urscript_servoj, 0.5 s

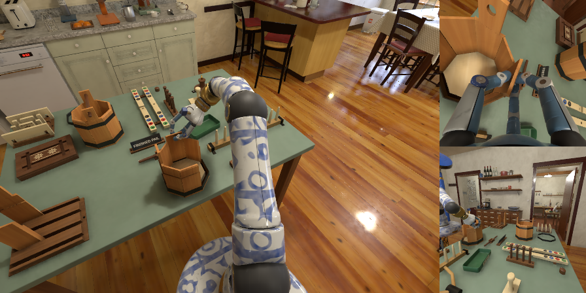R joints 26 52 11 64 38 84 -28, 618 -12 171, 0 76 -65, 100 0 -1, 3, tips 0 -11 146, 5 7 144, -5 7 144. Torso joints 505. Base. Camera 11 113 730, 61 -33 -72, -47 -88 0
servoj([0.4533, 0.9127, 0.1994, 1.1230, 0.6603, 1.4611, -0.4933])
rq_move(250)
set_thumb([0.000, -0.011, 0.146])
set_index([0.005, 0.007, 0.144])
set_middle([-0.005, 0.007, 0.144])
set_torso([0.505])
set_base([0.000, 0.000, 0.0000])

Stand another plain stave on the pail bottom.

servoj([0.4542, 0.9290, 0.1989, 1.1312, 0.6584, 1.4439, -0.5105])
rq_move(202)
set_thumb([0.000, 0.018, 0.126])
set_index([-0.022, -0.013, 0.118])
set_middle([0.022, -0.012, 0.118])
set_base([0.000, 0.000, 0.0001])
